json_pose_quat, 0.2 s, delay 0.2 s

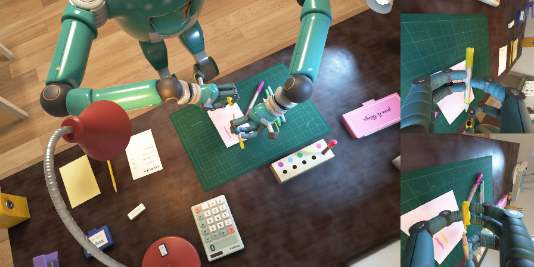R 512 52 807, 15 74 -66, 13 65 75, 5, tips 0 -12 128, 12 10 131, -12 10 131. L 623 14 806, -7 -68 -73, -25 -70 67, 4, tips 0 12 129, 12 -9 130, -12 -9 130. Base. Camera 889 -132 1619, -37 5 -93, 41 90 -11
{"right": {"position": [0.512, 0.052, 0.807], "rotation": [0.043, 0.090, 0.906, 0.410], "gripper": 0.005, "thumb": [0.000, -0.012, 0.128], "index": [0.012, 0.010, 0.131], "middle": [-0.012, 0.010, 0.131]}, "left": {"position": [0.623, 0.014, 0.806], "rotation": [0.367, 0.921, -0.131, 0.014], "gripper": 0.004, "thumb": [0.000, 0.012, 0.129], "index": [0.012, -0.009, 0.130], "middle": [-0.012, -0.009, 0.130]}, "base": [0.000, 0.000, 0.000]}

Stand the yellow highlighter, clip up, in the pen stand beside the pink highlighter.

{"right": {"gripper": 0.000, "thumb": [0.000, 0.003, 0.118], "index": [0.012, -0.006, 0.121], "middle": [-0.012, -0.005, 0.122]}, "left": {"position": [0.602, 0.023, 0.805], "rotation": [0.356, 0.929, -0.099, -0.035], "gripper": 0.000, "thumb": [0.000, -0.003, 0.118], "index": [0.012, 0.005, 0.120], "middle": [-0.012, 0.005, 0.121]}}
